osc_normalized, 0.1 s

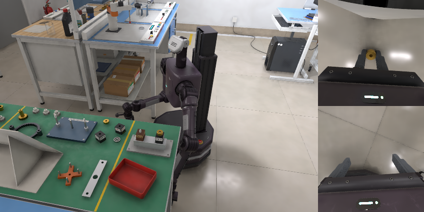R 426 -121 252, 0 0 -100, 0 -100 0, 110. L 248 479 15, 0 0 -100, 91 -41 0, 25. Base. Camera 559 1360 1560, -20 -78 -59, -97 25 1

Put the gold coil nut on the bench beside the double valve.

[0.000, 0.000, 0.000, 0.000, 0.000, 0.000, -1.00, -0.009, -0.001, 0.069, 0.000, 0.000, 0.000, 0.99, 0.000, 0.000, 0.000]
